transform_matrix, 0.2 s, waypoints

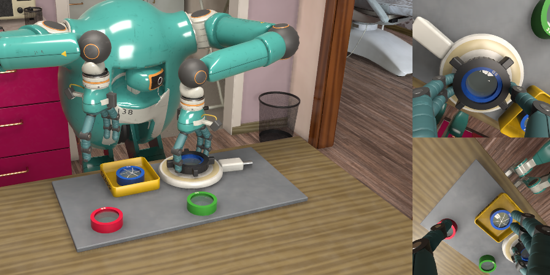R 461 -202 138, -1 0 -100, -74 67 0, 102, tips 0 -60 146, 12 59 147, -12 59 147. L 461 32 52, 0 0 -100, 51 -86 0, 83, tips 0 52 145, 12 -49 146, -12 -48 146. Base. Camera 1617 -475 719, -82 39 -43, 41 91 3
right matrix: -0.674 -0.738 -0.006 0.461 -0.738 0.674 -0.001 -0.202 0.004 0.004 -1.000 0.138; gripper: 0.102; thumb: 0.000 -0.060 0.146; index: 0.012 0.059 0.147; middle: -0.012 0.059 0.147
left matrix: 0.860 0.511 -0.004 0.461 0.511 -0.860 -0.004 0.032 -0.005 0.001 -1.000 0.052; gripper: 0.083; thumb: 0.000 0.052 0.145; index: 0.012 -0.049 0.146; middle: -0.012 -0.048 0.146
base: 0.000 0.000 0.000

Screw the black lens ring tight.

right matrix: -0.679 -0.734 -0.007 0.464 -0.734 0.679 0.001 -0.202 0.004 0.006 -1.000 0.137; gripper: 0.103
left matrix: 0.861 0.509 -0.004 0.463 0.509 -0.861 -0.004 0.031 -0.006 0.001 -1.000 0.050; gripper: 0.069; thumb: 0.000 0.014 0.140; index: 0.012 -0.018 0.142; middle: -0.012 -0.018 0.142
base: 0.000 0.001 0.001
